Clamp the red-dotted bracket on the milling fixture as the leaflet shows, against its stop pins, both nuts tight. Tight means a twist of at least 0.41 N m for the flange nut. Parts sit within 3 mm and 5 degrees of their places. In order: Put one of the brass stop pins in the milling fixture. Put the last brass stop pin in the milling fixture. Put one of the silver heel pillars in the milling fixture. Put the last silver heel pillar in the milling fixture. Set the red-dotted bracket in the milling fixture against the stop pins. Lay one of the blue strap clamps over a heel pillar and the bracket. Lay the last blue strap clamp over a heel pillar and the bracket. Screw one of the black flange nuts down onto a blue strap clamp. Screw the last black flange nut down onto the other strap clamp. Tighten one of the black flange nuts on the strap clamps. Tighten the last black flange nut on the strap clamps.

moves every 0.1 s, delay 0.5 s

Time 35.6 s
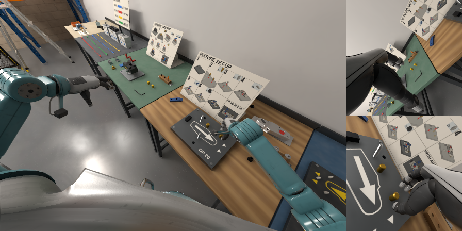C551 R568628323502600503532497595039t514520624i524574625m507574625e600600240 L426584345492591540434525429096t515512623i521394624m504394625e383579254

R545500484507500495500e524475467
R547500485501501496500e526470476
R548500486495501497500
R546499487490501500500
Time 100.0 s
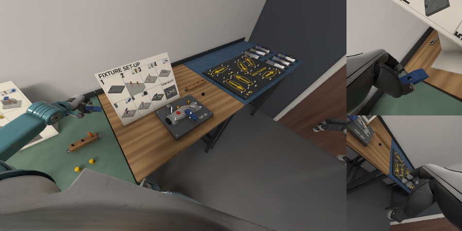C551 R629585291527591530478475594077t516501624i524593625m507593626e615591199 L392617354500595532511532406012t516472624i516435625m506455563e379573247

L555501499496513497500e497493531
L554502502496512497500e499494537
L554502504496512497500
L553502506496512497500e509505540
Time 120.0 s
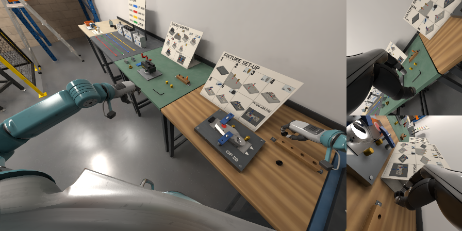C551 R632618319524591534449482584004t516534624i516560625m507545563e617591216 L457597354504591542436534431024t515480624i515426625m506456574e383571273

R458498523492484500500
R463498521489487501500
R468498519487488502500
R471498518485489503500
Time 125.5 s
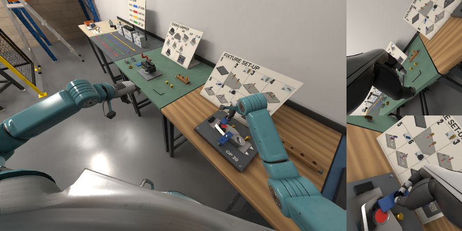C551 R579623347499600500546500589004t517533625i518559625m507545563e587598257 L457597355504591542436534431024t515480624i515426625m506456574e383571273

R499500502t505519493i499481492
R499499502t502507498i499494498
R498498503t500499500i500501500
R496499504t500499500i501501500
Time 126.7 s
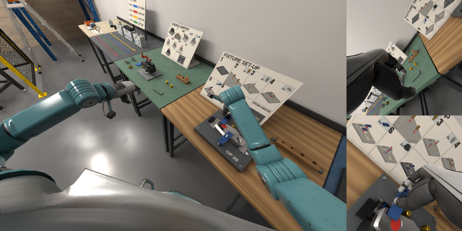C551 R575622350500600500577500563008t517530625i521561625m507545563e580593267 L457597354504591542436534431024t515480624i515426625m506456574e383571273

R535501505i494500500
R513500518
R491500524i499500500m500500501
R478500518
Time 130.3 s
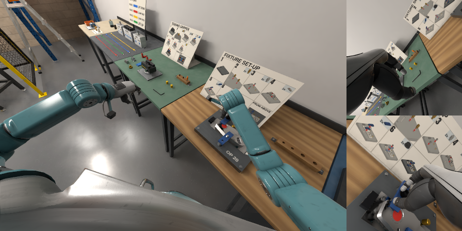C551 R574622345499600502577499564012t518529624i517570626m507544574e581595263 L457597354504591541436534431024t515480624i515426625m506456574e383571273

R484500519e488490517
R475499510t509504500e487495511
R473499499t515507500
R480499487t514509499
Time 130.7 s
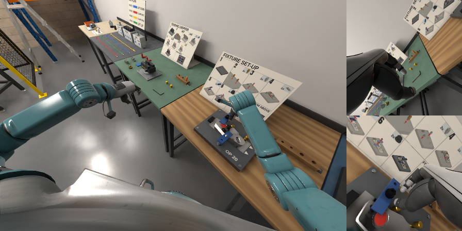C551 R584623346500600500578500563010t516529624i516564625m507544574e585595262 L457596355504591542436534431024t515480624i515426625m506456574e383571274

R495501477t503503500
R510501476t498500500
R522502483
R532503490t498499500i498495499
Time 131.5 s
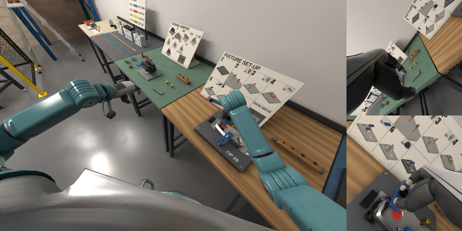C551 R575622344499600502576499565013t517529624i518570627m507544574e582596261 L457597354504591541436534431024t515480624i515426625m506456574e384571272

R476499510
R471499501t515504501
R478499490t517507501
R492501478t506504500e506511486
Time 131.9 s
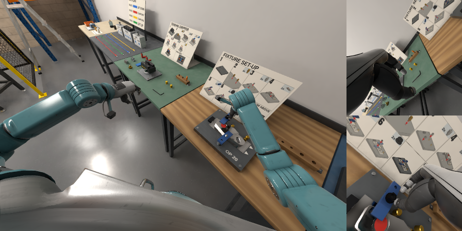C551 R584623348500600500578500563012t513527624i515564625m507544574e585594263 L457597354504591542436534431024t515480624i515426625m506456574e383571273

R508500476t499501500
R521501481t497499500
R530502490i498495499
R527502501i499490498
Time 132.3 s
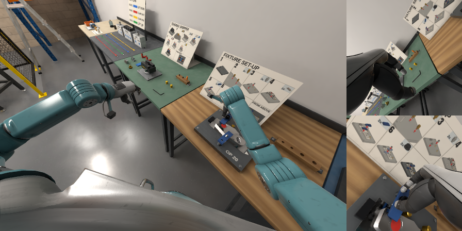C551 R575623350500600500577500563012t515527624i515565625m507544574e580592267 L457597354504591542436534431024t515480624i515426625m506456574e383571273

R514500518i500497499
R500501526
R487500521
R478499514i500501501
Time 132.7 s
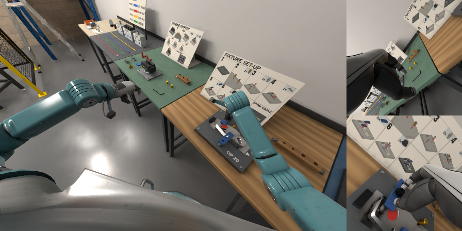C551 R579623342500600500577500564013t516529624i516570626m507544574e584596261 L457597354504591541436534431024t515480624i515426625m506456574e383571272

R480499510t514506500
R490498508t518509500
hold
Rt500501500
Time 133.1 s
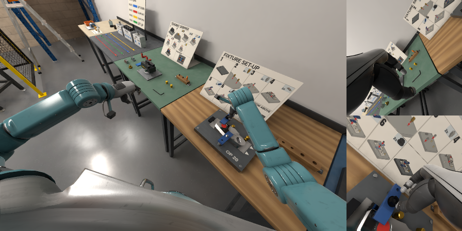C551 R583623349500600499578500563015t506524624i516564625m507544574e585593265 L457596354504591542436534431024t515480624i515426625m506456574e383571273

Rt497499500
Rt496498500
R499501500
hold
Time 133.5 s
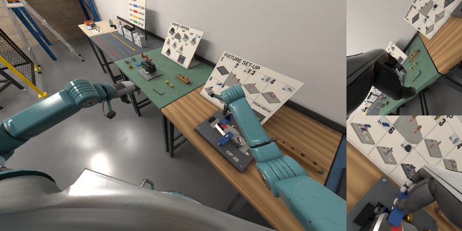C551 R578623352500600500578500563010t518529624i516566626m507544574e580591268 L457597354504591541436534431024t515480624i515426625m506456574e383571273

hold
hold
hold
R491500491
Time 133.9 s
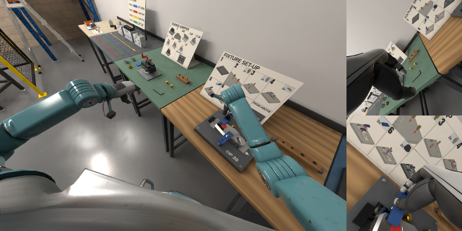C551 R578623352500600500578500563011t516529624i516566626m507544574e580591268 L457596354504591542436534431024t515480624i515426625m506456574e383571273

R485500482
R493500477
R506500477
R519502482i499497499e517505486
R529503487i498493498
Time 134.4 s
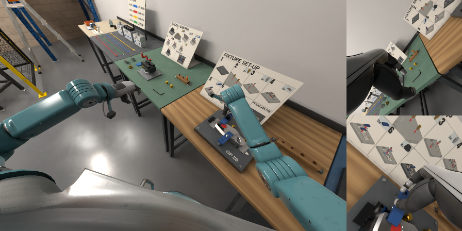C551 R577623352500600500578500563011t515528624i516566626m507544574e580591268 L457596354504591542436534431024t515480624i515426625m506456574e383571273

R527502500i498488497
R516499518i499496499
R501500526i499500500
R489500523
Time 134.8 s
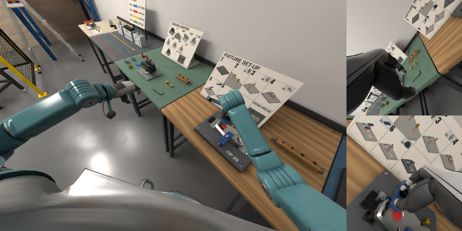C551 R574622345500600502577499564014t515528624i518571627m507544574e581596262 L457597354504591541436534431024t515480624i515426625m506456574e383571272

R479499513t506503500
R472499504t513507500
R477499492t515509500
R489501479t505504500
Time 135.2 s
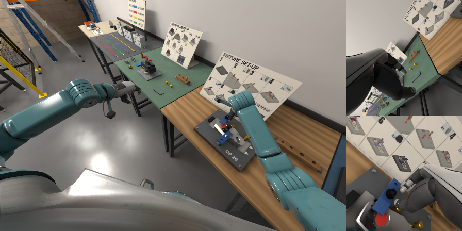C551 R583623346500600500577500563011t515528624i516564625m507544574e585594263 L457596355504591542436534431024t515480624i515426625m506456574e383571273

R505501475t499500500
R517501479
R528502487i499496499e519501490
R535503495i497494499
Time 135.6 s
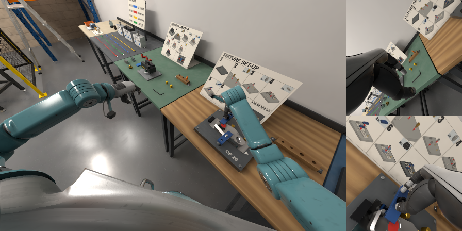C551 R576623351500600500577500563014t513525624i515565625m507544574e580592267 L457596355504591542436534431024t515480624i515426625m506456574e383571273

R521500511i498492498
R504500525i499498500
R488500524i499500500
R479499516i500501500
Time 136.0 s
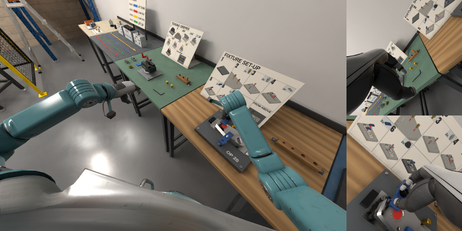C551 R575623344499600502576499565013t516529624i519570626m507544574e582596260 L457597354504591541436534431024t515480624i515426625m506456574e384571272

R474499504t512505501
R475499494t516508501
R488501481t507505500
R502500475t500501500
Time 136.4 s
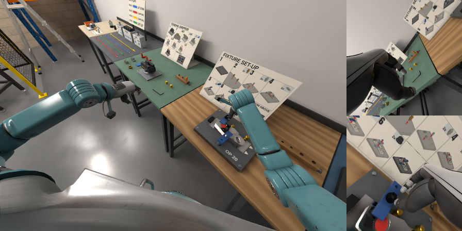C551 R583624348500600499578500563012t512526624i515564625m507544574e585593264 L457596354504591542436534431024t515480624i515426625m506456574e383571273

R516501479t497499500
R527503485
R531503495i497491499
R520499512i499494499
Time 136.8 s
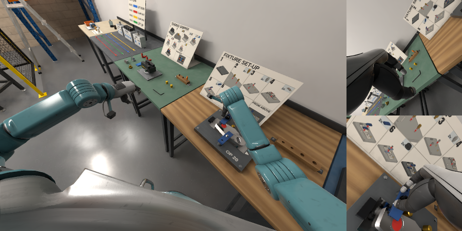C551 R575623349500600500577500563011t516528625i515565625m507544574e580593266 L457597354504591541436534431024t515480624i515426625m506456574e383571273

R505500524i500499500e498486518
R491500525
R481499516
R473499507t512505500
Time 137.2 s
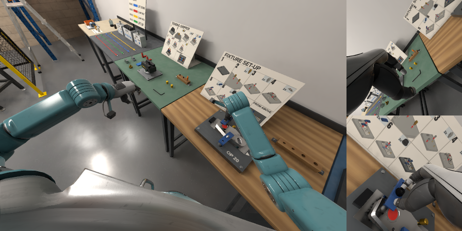C551 R579624342500600500577500564013t516528625i516570626m507544574e585597259 L457597354504591541436534431024t515480624i515426625m506456574e384571272

R475499495t516508500
R485500482t508506499
R501501475t501501500
R514500478t498499500
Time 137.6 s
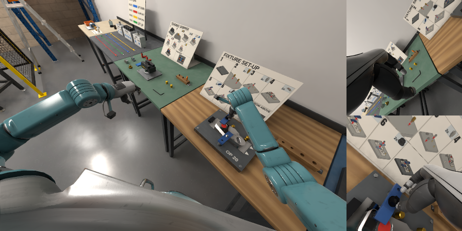C551 R583624349500600499578500563015t505524624i515565625m507544574e584592266 L457597355504591542436534431024t515480624i515426625m506456574e383571273

R526502486t497499500
R534503493i496494498
R526502505i497490498
R509500522i499498499
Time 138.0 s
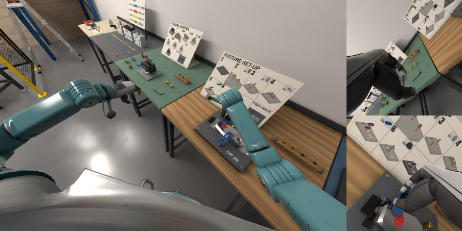C551 R574624347500600500577500563010t518529624i516565625m507544574e580594264 L457597354504591541436534431024t515480624i515426625m506456574e383571273

R492500525i500501500
R481499518
R475499507t510503501
R472499497t516505501
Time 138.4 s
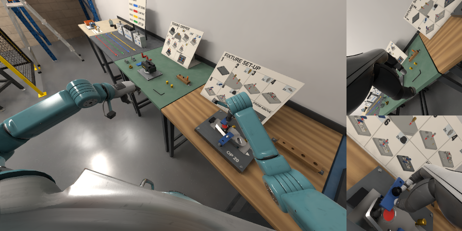C551 R581624343500600500577500564011t515529624i516567626m507544574e585596260 L457597355504591542436534431024t515480624i515426625m506456574e383571273

R483500485t514507500e500509491
R498500476t502502500e510511484
R513500478t498500500
R525502483i499497500
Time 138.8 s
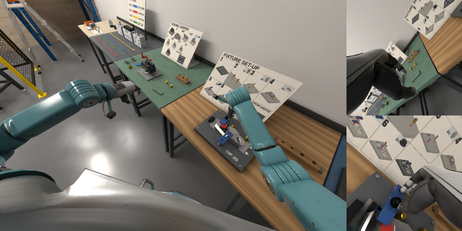C551 R581624350500600499578500563014t502525623i515565625m507544574e582592267 L457597355504591542436534431024t515480624i515426625m506456574e383571273

R532503493i497495499
R526502505i497490499
R510499521
R495500526i499500500
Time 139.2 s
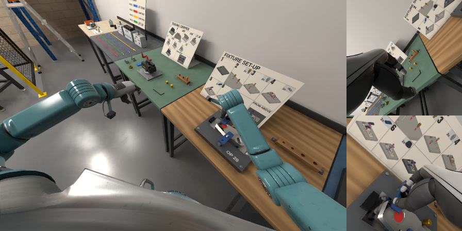C551 R574623346500600502577499564012t519529624i517568626m507544574e581595263 L457597354504591541436534431024t515480624i515426625m506456574e383571273

R483500517
R476499507t509504500i500501500
R476499497t515506500
R481499490t514507499
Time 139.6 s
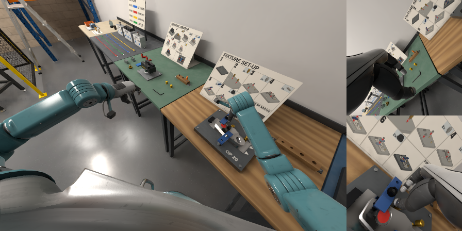C551 R583624345500600500577500563010t516529624i516565625m507544574e585595262 L457596355504591542436534431024t515480624i515426625m506456574e382571274

R490500485t505504499
R505500483t499500500i501494499
R516501488t496499501
R520502493i500490498
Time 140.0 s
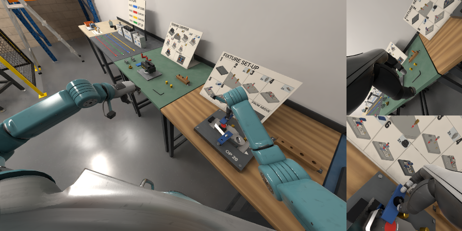C551 R579624350501600499578500563017t506523624i515567626m507544574e581592267 L457596355504591542436534431024t515480624i515426625m506456574e383571274

R512500499
Ri500499500
Ri500502500
hold
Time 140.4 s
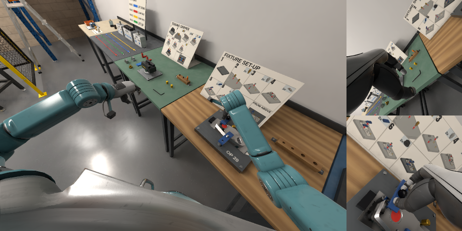C551 R576623345500600501577499563013t518530624i516572627m507544574e582596262 L457597354504591541436534431024t515480624i515426625m506456574e383571273

hold
hold
R504487495502498499500t500495499i499505500e511499496
R510475488504496498500
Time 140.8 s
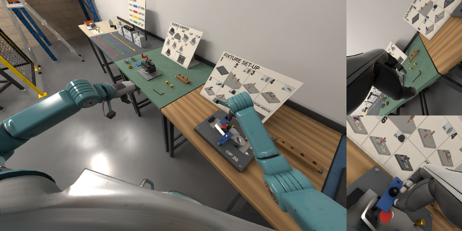C551 R581624343500600500578500563010t515528625i516563625m507544574e585596261 L457597354504591542436534431024t515480624i515426625m506456574e383571273

R520472478508492497500t500496500
R527475469511489496500i500502500
R532480463511487494500
R534485461508486493500
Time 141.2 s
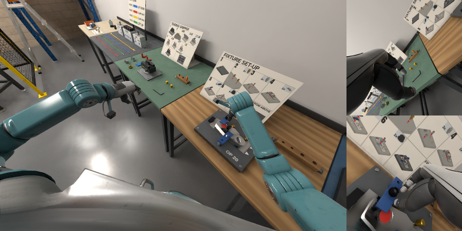C551 R581624344500600500578500563011t515528625i516565625m507544574e585596261 L457596354504591542436534431024t515480624i515426625m506456574e383571273

R536493461504485493500e544487440
R537499461501485494500
R537506461499486494500
R536511461497486495500
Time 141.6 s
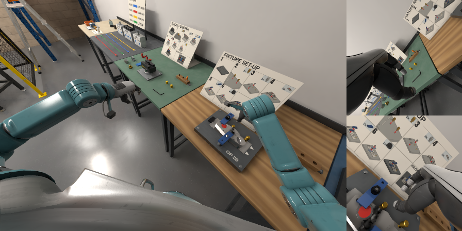C551 R589613335504599512570489571018t515524624i515570625m507544574e596598250 L457596354504591542436534431024t515480624i515426625m506456574e383571273

R534518463495486496500
R532524466494487498500
R530531470493488500500
R528534473493489501500
